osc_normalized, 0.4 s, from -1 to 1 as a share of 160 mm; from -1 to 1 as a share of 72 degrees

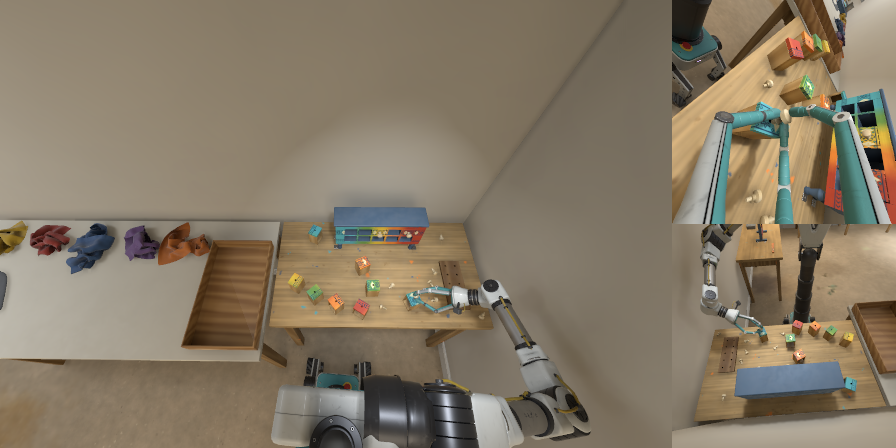R 428 -317 924, 14 82 -55, 90 13 42, 14, tips 0 -12 199, 13 7 198, -12 7 198. Base. Camera 43 -7 2040, 54 5 -84, 8 -100 -1

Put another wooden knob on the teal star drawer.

[0.007, 0.012, -0.024, -0.006, -0.007, 0.007, 1.00, 0.000, 0.000, 0.000, 0.000, 0.000, 0.000, 0.000, 0.000, 0.000, 0.000, 0.000, 0.000]
